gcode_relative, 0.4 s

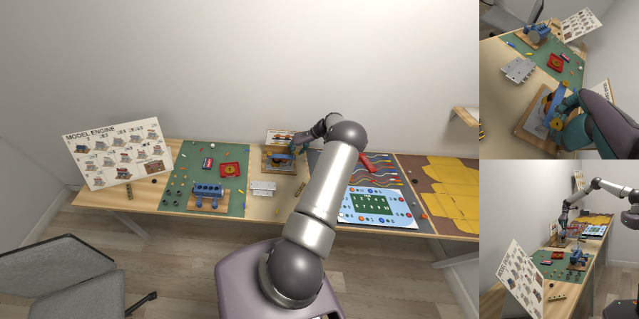R 569 -317 130, 0 0 -100, 37 93 0, 16, tips 15 31 124, 24 61 125, 6 63 125, -10 42 56, -22 42 51. Base. Camera 17 132 878, 61 -16 -78, -25 -97 0

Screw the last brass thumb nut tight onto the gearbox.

G91 G1 X0.2 Y2.1 Z-0.8 A0.0 B0.0 C0.8 S1.8
